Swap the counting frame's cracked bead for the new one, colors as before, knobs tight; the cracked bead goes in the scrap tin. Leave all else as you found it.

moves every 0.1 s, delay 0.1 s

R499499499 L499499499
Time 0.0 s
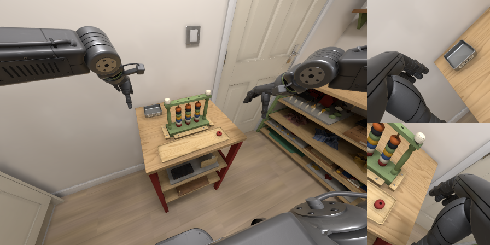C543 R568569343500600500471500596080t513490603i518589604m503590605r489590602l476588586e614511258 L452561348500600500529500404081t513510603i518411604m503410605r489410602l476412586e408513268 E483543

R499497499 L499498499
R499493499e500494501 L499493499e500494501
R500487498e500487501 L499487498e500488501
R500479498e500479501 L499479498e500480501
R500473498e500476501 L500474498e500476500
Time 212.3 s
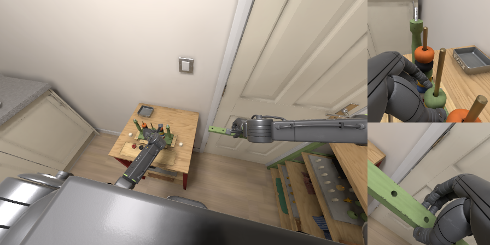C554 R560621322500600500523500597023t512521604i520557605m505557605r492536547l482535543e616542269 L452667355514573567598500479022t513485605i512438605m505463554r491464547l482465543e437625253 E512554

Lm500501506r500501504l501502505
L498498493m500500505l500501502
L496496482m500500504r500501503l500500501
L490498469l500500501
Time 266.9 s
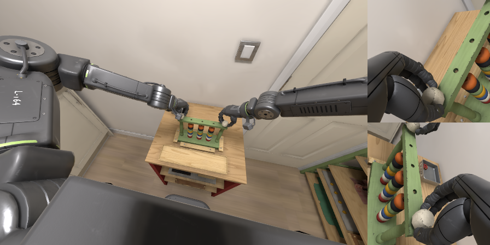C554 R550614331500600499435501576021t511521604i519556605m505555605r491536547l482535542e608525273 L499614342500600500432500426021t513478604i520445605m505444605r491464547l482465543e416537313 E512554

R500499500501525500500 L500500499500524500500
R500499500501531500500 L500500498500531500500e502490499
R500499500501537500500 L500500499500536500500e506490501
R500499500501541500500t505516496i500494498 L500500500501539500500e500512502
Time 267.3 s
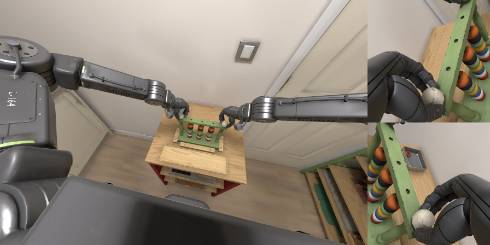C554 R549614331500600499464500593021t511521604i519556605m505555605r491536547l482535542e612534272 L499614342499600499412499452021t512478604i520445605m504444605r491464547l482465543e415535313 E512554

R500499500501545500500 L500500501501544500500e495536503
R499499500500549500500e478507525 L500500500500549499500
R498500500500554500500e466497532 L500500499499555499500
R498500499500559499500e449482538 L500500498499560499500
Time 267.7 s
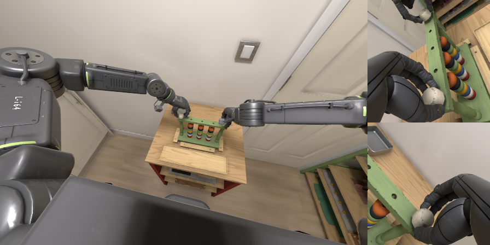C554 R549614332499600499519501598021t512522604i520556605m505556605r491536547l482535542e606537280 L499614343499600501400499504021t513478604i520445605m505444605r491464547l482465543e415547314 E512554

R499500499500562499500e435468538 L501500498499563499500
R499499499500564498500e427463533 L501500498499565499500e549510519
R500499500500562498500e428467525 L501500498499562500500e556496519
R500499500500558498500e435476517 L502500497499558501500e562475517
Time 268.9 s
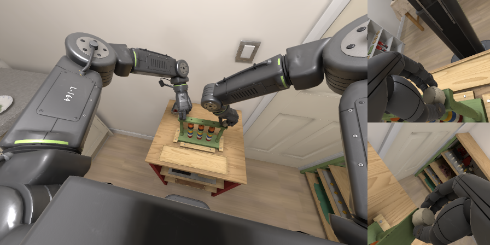C554 R549614331500600500600500509021t513523604i519557605m505557606r491536547l482535542e571522294 L499614342501600500477500597021t514478604i520444606m506444605r491464547l482465543e446539322 E512554

R500499499500499500500t501508498i500494499m500495498 L500499498500500501500t498490498i500504499m500504499
R500499499500497500500t500502500i500499500m500499500 L500499498500498501500t499498500i500501500m500501500
R500499499500490500500t500499500i500501500m500501500 L500499498500490501500t500501500i500499500m500499500
R500499499500471500500t500498500i499502500m500502500 L500500497500471501500t500501500i500498500m500498500e471510498
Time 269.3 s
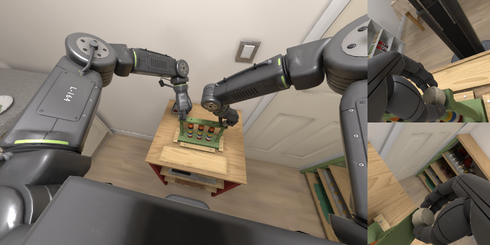C554 R549614331500600500599500513023t513522605i520558605m505558606r491536547l482535542e571521293 L499614342501600500474501596023t514480605i520444606m506444605r491464547l482465543e445539322 E512554

R500499499500452500500t500498500i499502500m500502500e523491490 L500500498500453501500t500502500i500498500m500498500e451516493
R500499499500441500500t500498500i500503500m500502500 L499499498500441500500t500502500i500497500m500497500e439516488
R500499497500437501500t500495500i500505500m500506500r500500501l500500501e548502482 L499498498500437500500t500505500i500494500m500494500r500500501l500500501e442511484
R500499497500436501500i501503500r500498505l500498504e566518476 L500498498500435499500t499504500r500501504l500502504
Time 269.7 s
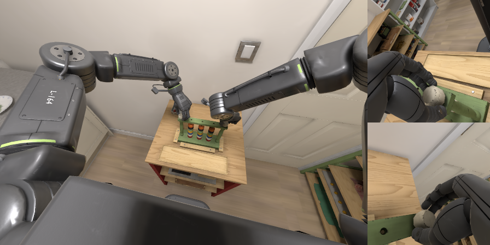C555 R550614331500600499572500570030t513519605i519562605m505561606r491536547l482535543e581518288 L499614342499600500421499562030t514482605i520440606m506440605r491464547l482465543e427543318 E512554

R500500497500437501500m500503499r500499503l500499503e575534471 L501499498500437499500r500501503l500501503
R502500499501441501500r500498505l501498505e572541466 L502499498500441499500r500501505l501502503e480473487
R503500499502445501500r500499504e561539464 L503499498501445499500r500500503l501500504
R503499499502455500500l501499503e544532469 L502498498501455498500t499500500e524444495
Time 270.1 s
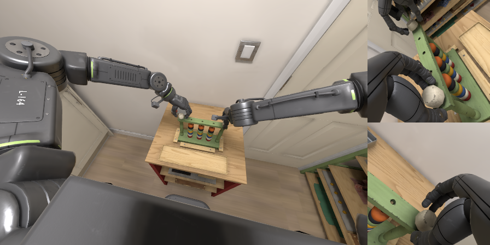C554 R549614331500600499506501600036t513515605i520563605m505564605r492534553l482533548e605530278 L499615342498600500400498492036t513485605i520436606m506437605r491465553l482467547e419533314 E512554

R503499499502466500500e529523477 L499497497500467498500r500500502e526454496
R502499500501475500500r500500501l500500501e518516485 L499498496499476499500l500500501e511483498
R500500500500479501500r500500501e512511489 L499499497499479499500e493509500
R499500500500480501500e508508492 L500500499500479499500r500501501
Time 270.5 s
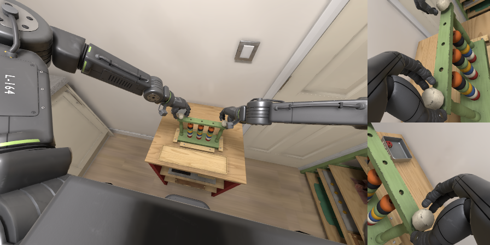C554 R549614331500600500470500595036t513515605i520563605m505564605r492534555l482532549e612537272 L499614342499600500409499458036t513485605i520436606m506437605r491465554l482467549e423523313 E512554

R499500499500480500500e504504495 L499499501500479499500
R499500498500477500500 L500499500501476500500
R500500498499471500500 L500499500501470500500
R501499499500466500500e495489503 L500499499501465500500
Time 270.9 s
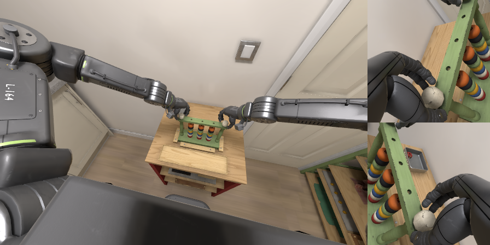C554 R549614331500600499444501583036t513515605i520563605m505564605r492534555l482532550e614535270 L499614342499600500426499433036t513485605i520436606m506436605r491466555l482467550e418532313 E512554

R501498501501462500500e503513500 L500499500500461499500
R500499501501456500500e509539498 L500499500500456499500
R500500499500451501500 L501499499500451500500e530506514
R500499498499444502500 L501500499500445500500e545499516
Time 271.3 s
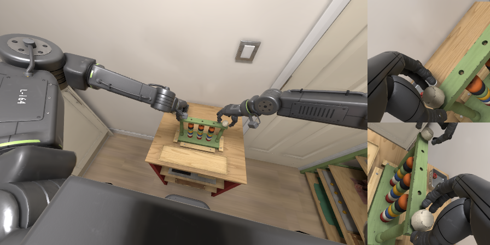C554 R550614332502600500411502545036t513515605i520563605m505564605r492534555l482532550e615543270 L499614342500600499469499405036t513485605i520436606m506436605r491466555l482467550e423537317 E512554

R499498498500439502500 L501500498500441501500e561480514
R498498498500436502500 L500500498500438501500e574467508
R498499498500436501500 L499499499501436501500e579462500
R498499498500439501500e458499537 L499498499501438501500e575466493
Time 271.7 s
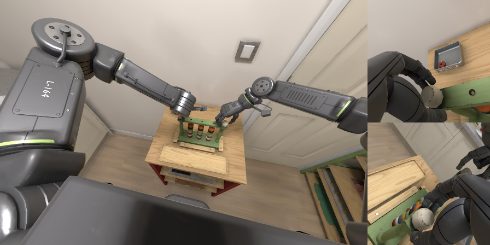C554 R549614331500600500404500472036t513515605i520563605m505564605r492534555l482532550e607552279 L499614342501600499541499409036t513485605i520436606m506436605r491466555l482467550e445528320 E512554

R497500497500442500500e449472539 L499497499501443501500e565475490
R498499498500451500500e442451536 L499497499500451501500e550485490
R500497500501469499500e455457524 L499498499500469501500
L498499499500485500500
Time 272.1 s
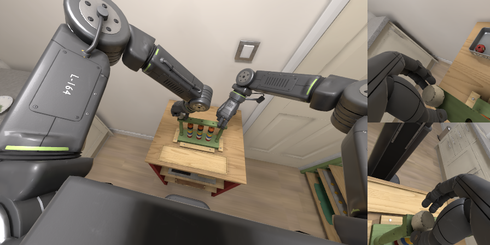C554 R549614331499600499437498422036t513515605i520563605m505564605r492534555l482532550e590540291 L499614342500600500586500448036t513485605i520436606m506436605r491466555l482467550e463522316 E512554

R501498500 L499499499
hold
hold
hold
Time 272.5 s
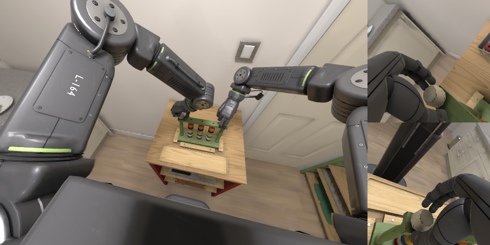C554 R549614331499600500440499420036t513515605i520563605m505564605r492534555l482532550e589538291 L499614342500600500588500452036t513485605i520436606m506436605r491466555l482467550e464522316 E512554

Rt499501500i500499500m500499500 Lt500498500i500502500m500501500
Rt499505500i500495500m500495500 Lt500494500i500506500m500505500
hold
Rt500505500i500495500m500495500 Lt500494500i500506500m500505500
Rt500505500i500495500m500495500 Lt500497500i500503500
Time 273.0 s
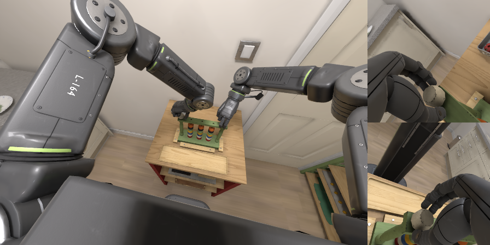C554 R549614331499600500440499420027t512519605i520559605m505560605r492534555l482532550e589538291 L499614342500600500587500451027t513480605i520441606m506441605r491466555l482467550e464522316 E512554

Rt500501500i500499500m500499500 Lt500496499i500503499m499502499
Rt501506498i500498499m500499499r500500499 Lt501491497i499506498m499504498r500500498l500500498
Rt501512497i499495498m500497498r500500497l501500498 Lt501486496i499508498m499506498l501500498
Rt501515496i499493498m500495498 L500499499500501500500m500506498r500500497
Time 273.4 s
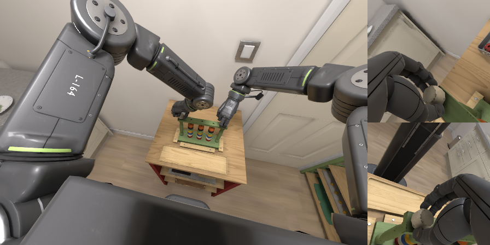C554 R549614331500600500440499420023t513521604i520557605m505557604r492534554l482532549e589538291 L499614342500600500587500451022t513477604i520443605m505442605r491466554l482467548e464522316 E512554

R499499498500515499500t501513497e514507493 L499499499500516500500i499509498m500507498l501499498
R499499498500537499500t501514496i499492498m500494498r500500498l501500498e534512481 L499499499500537500500r500500498
R500499498500555500500t502514496r500500498e549518469 L499499498500555500500t501487496r500500498l500500498e471491500
R500499499501563501500m500495499r500500498l500500498e552519462 L500499498500562500500r500500498l500500498e457496502
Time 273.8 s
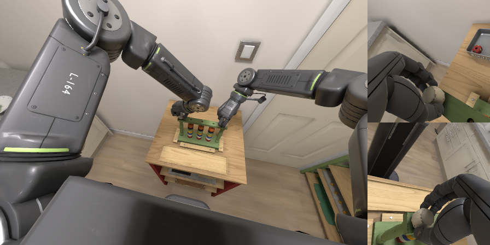C554 R549614331501600500416500446021t511522604i520556605m505556604r492534552l483532547e598541286 L499614342500600500564500424021t512477604i520444605m505443605r492466551l482466546e459519316 E512554

R500499499501565501500r500500498l500500498 L500500498500564500500e440510505
R499499499501565500500 L500500498500565500500r500499498l500500498e424527505
R499499499500563500500r500500498l500501498e521479473 L500499498500563499500e418539501
R498499500501560501500 L499499499500560499500e423542494
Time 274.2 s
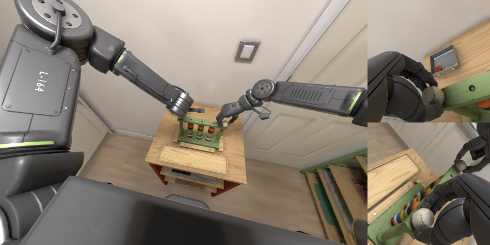C554 R550614331502600500403502522021t512522604i520556605m505555604r492534549l482533545e611539274 L499614342499600499491499400021t511477604i520444605m505443605r492466549l482466544e436525318 E512554

R498499500501552502500 L499499500501551499500r500499498l500499499e438537490
R499498499501539502500i499494499r500501499l500501499e472444508 L500499500502539499500e458527490
R500498498500528501500e477463507 L500499500501528499500e474517492
R499499498499521501500t504516496i499495499 L500499500500522499500t503486496i499507498r500499499
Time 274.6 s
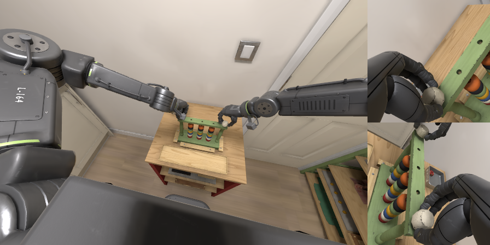C554 R550614331500600500427500569021t511521604i520555605m505555605r492534548l482534543e606522274 L499614342500600500442500419021t512478604i520444605m505444605r492465547l482465543e418536314 E512554

R499499498500520500500 L500499500500520500500e491505496
R500499499501520500500t505516496r500501499l500501500 L501499499500520500500
R500498500501522499500e521534492 L501499498500520500500e495502498
R500499500501526499500 L500500498500525500500
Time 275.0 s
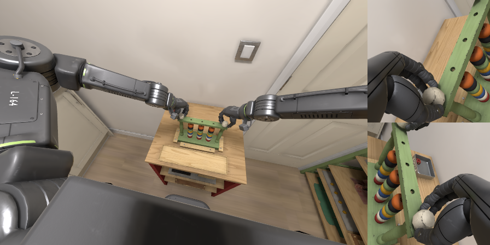C554 R549614331499600500446500584021t511521604i520555605m505555605r492535547l482535543e611529271 L499614342500600500424500436021t512478604i520445605m505444605r492464547l482465543e415537313 E512554

R500498500500532499500 L500500497500531500500
R500498501501537500500 L500499499500536500500e508491502
R500499501501541500500 L500499500501539500500e497519502
R500499500501546499500 L500500500500544500500
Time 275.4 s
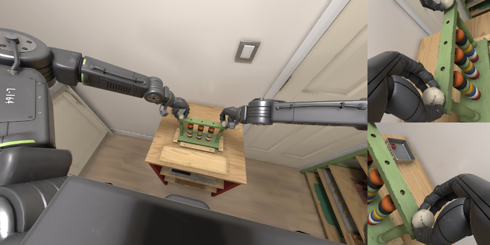C554 R549614331499600500485500599021t511521604i520555605m505555605r492535547l482535543e612537273 L499614342499600500404499471021t513479604i520445605m505444604r492464547l482465543e415535313 E512554

R499498500500550499500e476506527 L499499499500550500500m501504499
R499499500500556499500e461491535 L500499498499557499500
R499499500500561499500e444474540 L500499498499562499500
R499499500500564498500t505515496m499494497r499501500e431463539 L500499498499565499500
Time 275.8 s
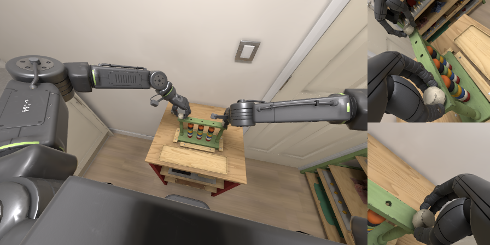C554 R549614331498600500548501588021t511522604i520555605m505556605r492535547l482535543e600535284 L499614343499600500406499535021t514478604i520445605m505444605r492464547l482465543e418549316 E512554

R499498500499565498500e426462532 L500499498499565499500e550511519
R500498500500561498500e429467523 L501499497499562500500e556496517
R500498499500557498500e435475516 L502500496499558500500e567468514
R500498499500545499500e450484510 L501499498500545501500t499485496e563456508
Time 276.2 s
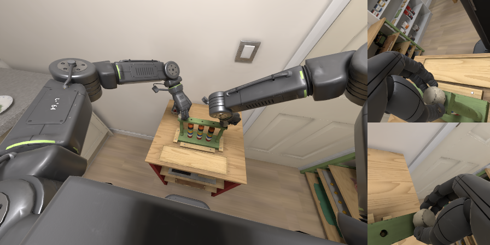C554 R550614331499600500595500532021t512522604i520556605m504556604r491536547l482535543e578523292 L499614342501600499456501590021t514479604i520445605m506445605r492464547l482465543e436548321 E512554

R500497499500527499500 L500498499501526501500
Rt505513497i499492498
R499498499
hold
